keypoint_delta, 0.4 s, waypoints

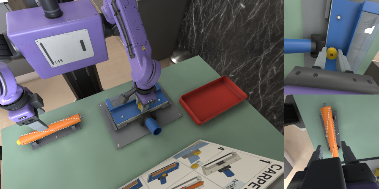R -321 482 209, 0 100 0, 48 0 -88, 56. L 27 535 304, 0 100 0, -48 0 88, 31. Base. Camera 599, 4 83 56, 100 -5 0

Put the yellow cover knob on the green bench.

R500500500 L502483501514500473485500527 B500500500
